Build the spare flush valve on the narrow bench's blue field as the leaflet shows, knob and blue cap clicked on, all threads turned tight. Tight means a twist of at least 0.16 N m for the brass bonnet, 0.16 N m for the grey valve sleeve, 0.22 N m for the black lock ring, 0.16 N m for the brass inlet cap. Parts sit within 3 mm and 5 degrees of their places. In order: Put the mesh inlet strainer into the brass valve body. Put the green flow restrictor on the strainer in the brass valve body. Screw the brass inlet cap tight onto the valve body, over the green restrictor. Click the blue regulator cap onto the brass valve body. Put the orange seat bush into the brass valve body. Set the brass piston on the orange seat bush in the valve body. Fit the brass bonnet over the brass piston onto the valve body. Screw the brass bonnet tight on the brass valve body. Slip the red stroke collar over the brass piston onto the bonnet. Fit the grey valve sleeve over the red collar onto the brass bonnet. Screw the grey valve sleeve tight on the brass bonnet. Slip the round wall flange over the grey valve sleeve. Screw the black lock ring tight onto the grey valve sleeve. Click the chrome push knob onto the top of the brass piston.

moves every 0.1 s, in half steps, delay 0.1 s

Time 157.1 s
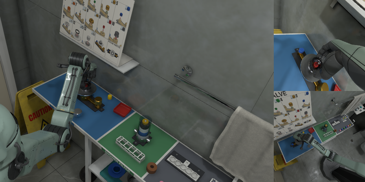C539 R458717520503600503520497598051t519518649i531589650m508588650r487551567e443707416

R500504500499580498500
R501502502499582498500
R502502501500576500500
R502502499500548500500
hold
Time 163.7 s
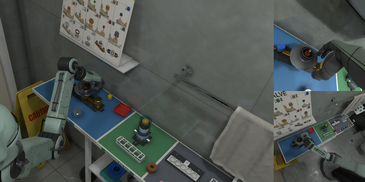C539 R466720507502600501574497567066t519514649i530598650m508599650r487548580e438712412

hold
R498500544
R493498587
R472498585
R452500559
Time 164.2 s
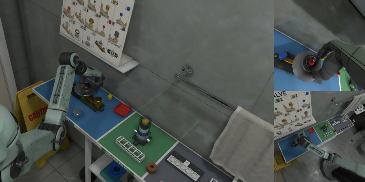C539 R465720519502600500574498567069t516511648i530598650m508599650r487548580e437706418

R444498522t507507500
R451502482t507511501
R491504444t502505500
R534500420t500501500
R530502421t499499500
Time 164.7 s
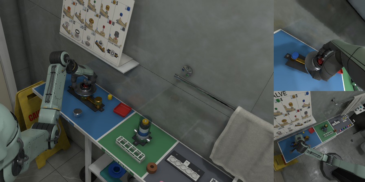C539 R458721514503600502574497567070t520515649i532607649m508601650r487548580e434709415

R502502439i499491501
R514500475i500490500
R543500511i500490500
R541500551i500495500
R515498583i500501500
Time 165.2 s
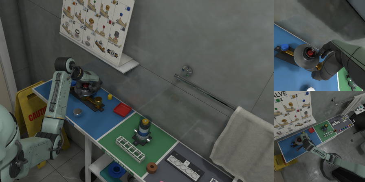C539 R465721511502600501574498567064t520514649i530595650m508599650r487548580e437710414

R479498583i500503500
R453498563
R442498524i500502500
R446500486t506511501
R486502448
